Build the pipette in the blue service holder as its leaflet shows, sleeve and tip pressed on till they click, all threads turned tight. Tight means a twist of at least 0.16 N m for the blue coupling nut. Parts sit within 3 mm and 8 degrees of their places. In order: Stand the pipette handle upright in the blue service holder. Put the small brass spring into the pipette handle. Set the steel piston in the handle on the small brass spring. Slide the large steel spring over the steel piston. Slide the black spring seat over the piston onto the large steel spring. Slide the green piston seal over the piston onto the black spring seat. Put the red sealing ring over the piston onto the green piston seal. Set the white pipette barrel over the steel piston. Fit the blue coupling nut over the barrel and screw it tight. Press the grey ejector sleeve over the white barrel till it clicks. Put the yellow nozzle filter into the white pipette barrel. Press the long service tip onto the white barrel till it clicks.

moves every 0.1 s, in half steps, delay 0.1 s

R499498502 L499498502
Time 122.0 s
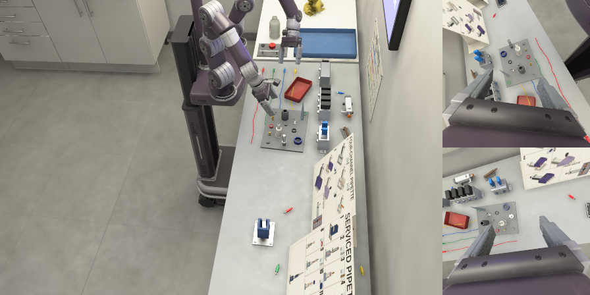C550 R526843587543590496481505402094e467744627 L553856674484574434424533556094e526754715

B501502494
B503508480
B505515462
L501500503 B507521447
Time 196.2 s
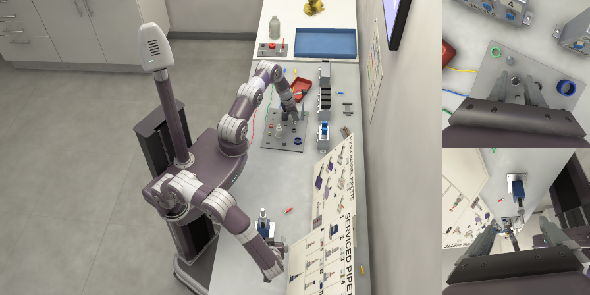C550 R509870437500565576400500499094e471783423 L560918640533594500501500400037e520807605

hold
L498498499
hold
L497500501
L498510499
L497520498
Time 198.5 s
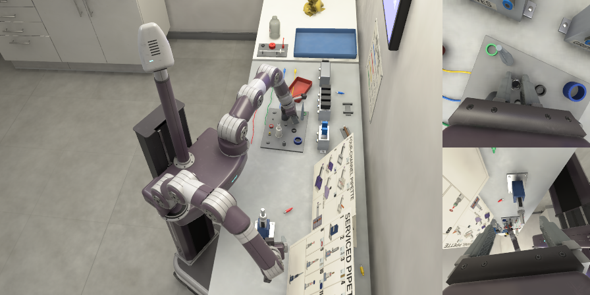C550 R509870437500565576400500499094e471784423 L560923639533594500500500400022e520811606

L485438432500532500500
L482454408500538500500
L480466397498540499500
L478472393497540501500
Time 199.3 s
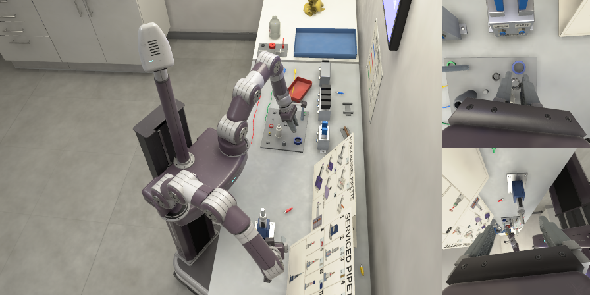C550 R509870437499565576400500499094e471783423 L554905607530594486456501410022e520786593

Re499500502 L476472392499540502500e512462457
L476472392497540501500
L473472393498540499500
L471474393498540499500
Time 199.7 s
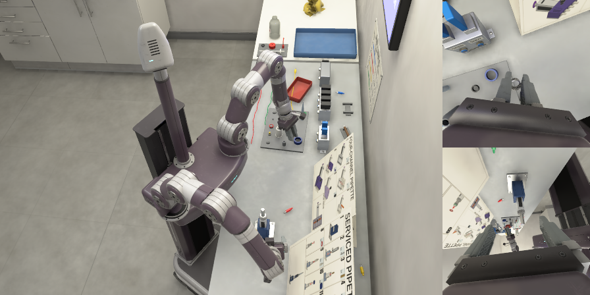C550 R509870437499565576400500499094e471784424 L550899585524595478432500427022e522778584

L469474395497542501500
L468472394497542501500
L466472397498540499500
L463472398498540499500
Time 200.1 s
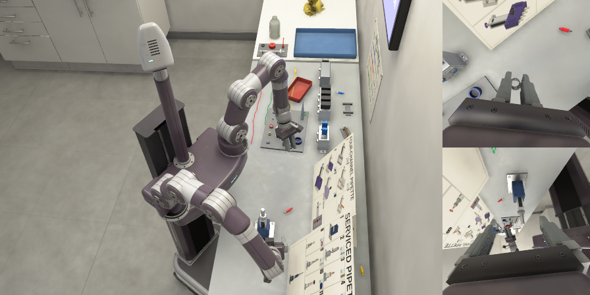C550 R509870437499565576400500499094e471784424 L544894564517594472414500449022e523772571

L462474399499540502500
L459474400499540502500
L457474399497540501500
L457474403498540499500
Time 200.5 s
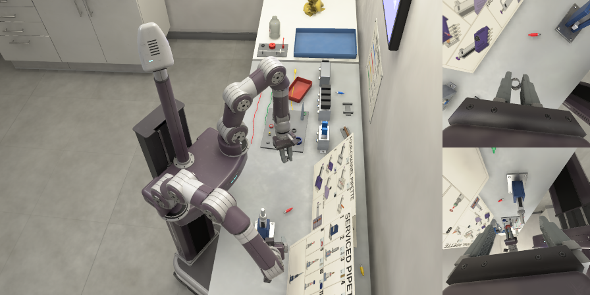C550 R509870437499565576400500499094e471784424 L537889543508595469403500475022e521766556

L454474404498542499500
L451474404497542501500
L453472405497540501500
L452472407497538501500
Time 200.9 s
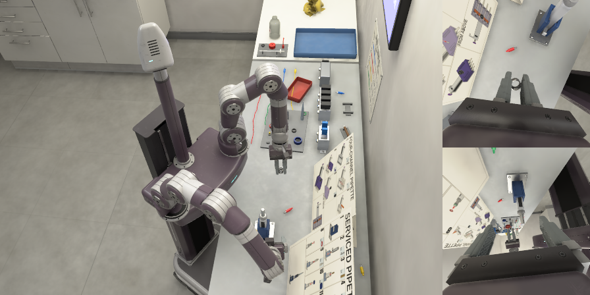C550 R509870437500565576400500499094e471784424 L529884523499595468400500503022e517761541

L452472407497540501500
L452472407497540501500
L453472408497540501500
L452472410497540501500e465486448
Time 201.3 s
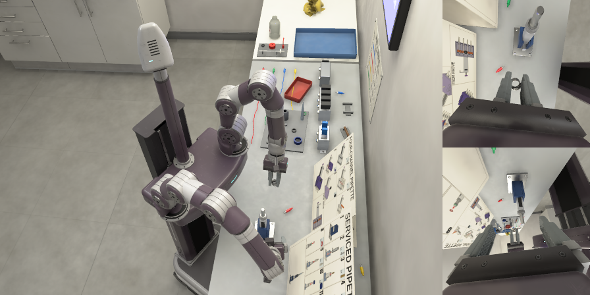C550 R509870437500565576400500499094e471784424 L520879503491595469405501530022e510756527

Re500504500 L454472411497540501500e465488452
L457474418497536501500
L461476425499532502500
L469482438499526502500
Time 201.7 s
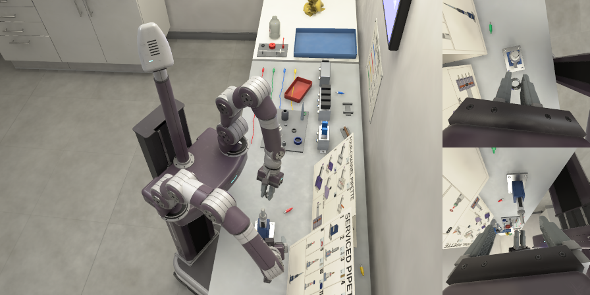C550 R509870437499565576400500499094e470784424 L510873485483595473416501555022e504753516

Re506494494 L476488450497522501500e492498483
L480494465497514501500
L487500477
L493504488
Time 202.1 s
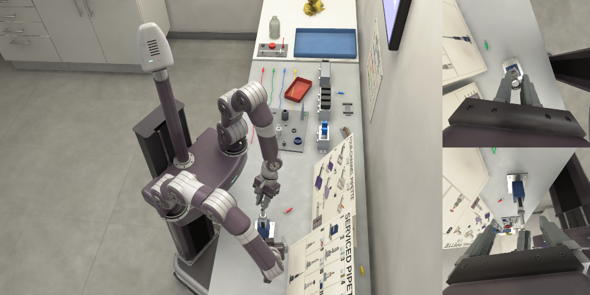C550 R509870437500565576400500499094e471783423 L505871474479595475426501567022e501753511

L498504496
L499504502
L499504502
hold
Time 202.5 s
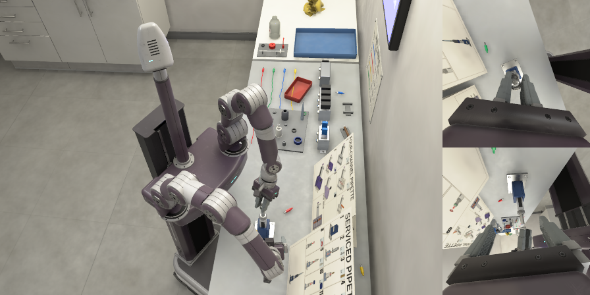C550 R509870437500565576400500499094e471783423 L505872473478594475426501567022e501754509

hold
L499500502
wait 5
L498500503
hold
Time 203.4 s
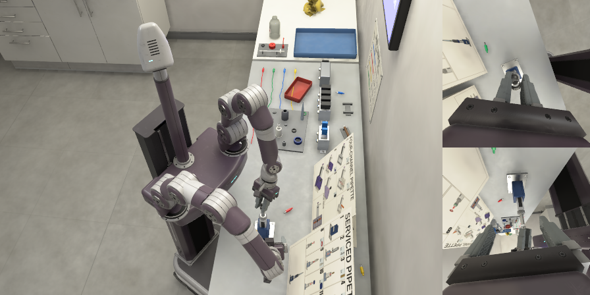C550 R509870437500565576400500499094e471783423 L505873473478594475426501567022e501754509

L499500504
hold
L499498502
hold
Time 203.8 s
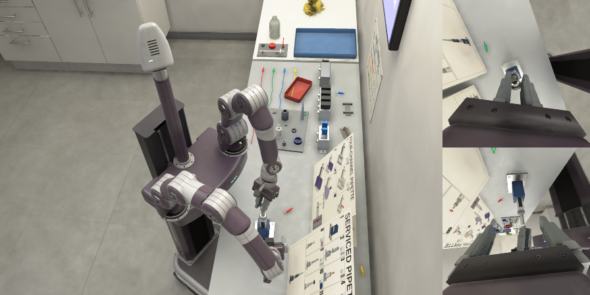C550 R509870437500565576400500499094e471783423 L505873473478594475426501567022e502754509

L497500501
L500502500
L500504500
L500504500
L499504502
